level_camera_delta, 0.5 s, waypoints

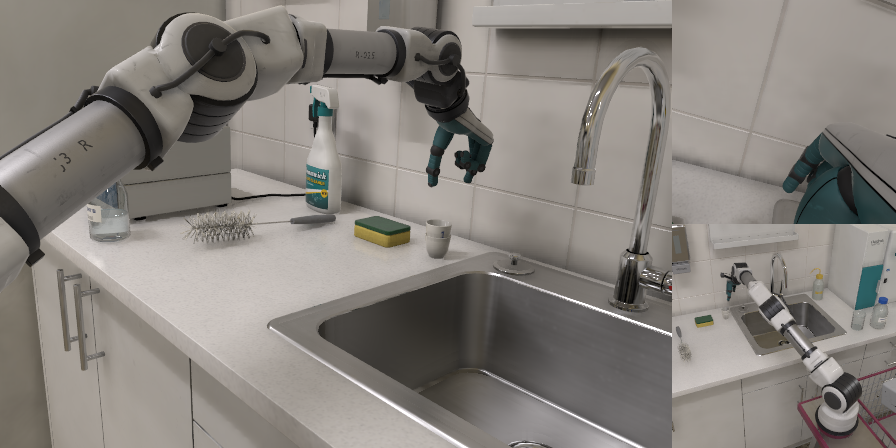R 200 203 1006, -12 97 23, 88 0 47, 38, tips 15 10 124, 15 83 126, 6 43 74, -10 40 66. Camera 350, 1 28 96, 100 -3 0

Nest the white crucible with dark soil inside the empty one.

R501494498500500500501t500500500i500501500m500501499r500500499
